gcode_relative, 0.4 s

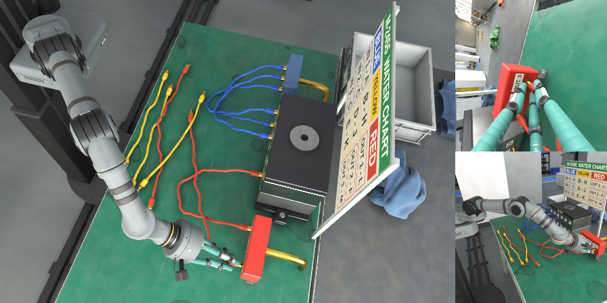R 741 -459 107, 80 0 -60, -31 -86 -41, 21. Base. Camera 718 -646 1081, -6 48 -88, 97 23 6

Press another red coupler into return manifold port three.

G91 G1 X-12.1 Y-1.0 Z-3.7 A0.4 B1.4 C0.2 S9.6
